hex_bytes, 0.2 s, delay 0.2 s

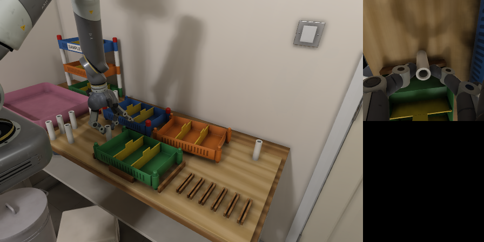R -302 524 845, 3 100 4, 67 -5 74, 20, tips 0 -24 175, 30 111 168, 0 19 177, -30 106 172. Camera 1422, 1 50 87, 100 -3 0

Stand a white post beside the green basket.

7F881372F800800800F768008008008008107FD800800800800800800
